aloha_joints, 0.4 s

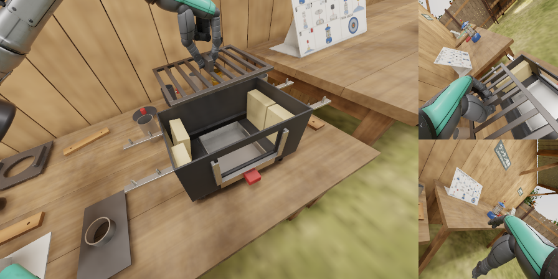R joints 89 132 -44 126 116 -36 5, 480 -442 313, 46 1 -89, 89 0 46, 96, tips 16 -13 123, 24 106 124, 6 106 126, -10 40 66, -21 39 59. L joints 125 56 -70 98 100 -77 -3, 607 167 268, 5 -1 -100, -66 75 -4, 6, tips 16 -34 124, 23 -55 126, 6 -54 126, -9 -40 59, -20 -37 55. Torso joints 49. Base. Head 20 23. Camera 273 32 390, 62 32 -72, 31 -94 -15
[2.175, 0.970, -1.225, 1.713, 1.752, -1.342, -0.060, 0.06, 0.016, -0.034, 0.124, 0.023, -0.055, 0.126, 0.006, -0.054, 0.126, -0.009, -0.040, 0.059, -0.020, -0.037, 0.055, 1.557, 2.311, -0.764, 2.192, 2.029, -0.625, 0.079, 1.00, 0.016, -0.013, 0.123, 0.024, 0.106, 0.124, 0.006, 0.106, 0.126, -0.010, 0.040, 0.066, -0.021, 0.039, 0.059, 0.049, 0.000, 0.000, 0.000, 0.350, 0.401]

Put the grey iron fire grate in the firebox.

[2.162, 1.020, -1.246, 1.986, 1.700, -1.265, 0.142, 0.00, 0.019, -0.070, 0.106, 0.019, -0.036, 0.116, 0.005, -0.035, 0.114, -0.010, -0.040, 0.059, -0.019, -0.037, 0.056, 1.560, 2.313, -0.764, 2.194, 2.030, -0.626, 0.078, 1.00, 0.015, -0.013, 0.122, 0.024, 0.106, 0.124, 0.006, 0.106, 0.126, -0.010, 0.040, 0.066, -0.021, 0.039, 0.059, 0.049, 0.000, 0.000, 0.000, 0.349, 0.401]
